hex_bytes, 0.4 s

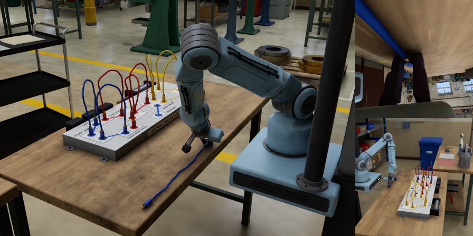R 112 670 1252, 26 84 47, -87 0 49, 14. Base. Camera 685, 0 42 91, 100 -1 0

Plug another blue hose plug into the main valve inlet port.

78680875F83686D857FFF800800800
